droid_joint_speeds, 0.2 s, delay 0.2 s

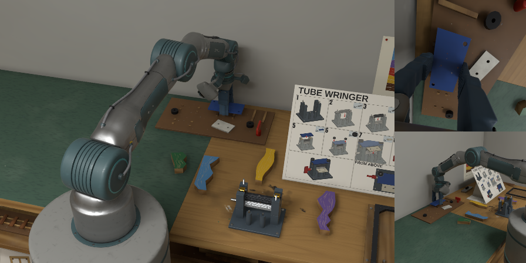R joints -6 74 45 0 61 -99, 775 77 39, -1 -1 -100, -97 -26 1, 55. Torso joints 265. Base. Camera -662 -733 1238, 66 43 -62, 52 -85 -3

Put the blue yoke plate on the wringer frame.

[0.23, -0.60, 1.15, -0.01, -0.55, -0.22, 0.50, 0.000, 0.000, 0.000, 0.00]
